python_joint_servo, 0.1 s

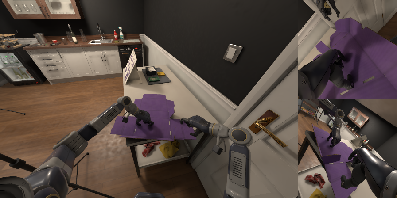R joints 62 17 -39 111 64 -86 -48, 453 -194 92, 30 30 -91, 62 66 42, 40, tips 15 9 115, 15 84 116, 6 44 74, -10 40 66, -21 39 59. L joints 27 57 -68 67 84 -75 -64, 522 54 1, 1 -2 -100, 3 100 -2, 32, tips 15 -15 108, 15 -79 109, 6 -43 74, -10 -40 66, -21 -39 59. Torso joints 541. Base. Head 3 40. Camera 114 4 592, 76 4 -64, 5 -100 0
right.servo_j([1.076, 0.290, -0.689, 1.945, 1.125, -1.496, -0.846])
right.gripper.move(0.040)
right.move_thumb(0.015, 0.009, 0.115)
right.move_index(0.015, 0.084, 0.116)
right.move_middle(0.006, 0.044, 0.074)
right.move_ring(-0.010, 0.040, 0.066)
right.move_little(-0.021, 0.039, 0.059)
left.servo_j([0.473, 0.994, -1.185, 1.162, 1.474, -1.316, -1.114])
left.gripper.move(0.032)
left.move_thumb(0.015, -0.015, 0.108)
left.move_index(0.015, -0.079, 0.109)
left.move_middle(0.006, -0.043, 0.074)
left.move_ring(-0.010, -0.040, 0.066)
left.move_little(-0.021, -0.039, 0.059)
torso.move(0.541)
base.move(0.000, 0.000, 0.000)
head.move(0.050, 0.701)

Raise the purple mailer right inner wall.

right.servo_j([1.208, 0.126, -0.610, 1.943, 1.192, -1.507, -1.036])
right.move_thumb(0.014, 0.009, 0.115)
left.servo_j([0.463, 0.982, -1.195, 1.135, 1.467, -1.309, -1.135])
left.gripper.move(0.034)
left.move_thumb(0.015, -0.015, 0.110)
left.move_index(0.015, -0.081, 0.112)
left.move_middle(0.006, -0.043, 0.073)
left.move_ring(-0.010, -0.040, 0.065)
torso.move(0.540)
head.move(0.049, 0.701)
